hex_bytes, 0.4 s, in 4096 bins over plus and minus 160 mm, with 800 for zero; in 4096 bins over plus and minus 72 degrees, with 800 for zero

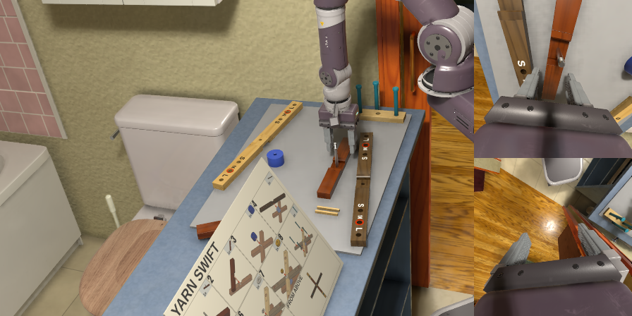R 589 767 1627, 0 100 0, -96 0 -30, 94. L 118 1025 1469, 0 100 0, -92 0 39, 52. Base. Camera 1078, -9 57 82, 99 16 0

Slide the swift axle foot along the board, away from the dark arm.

8008008008008008000007FC80E8F2800800800725800800800
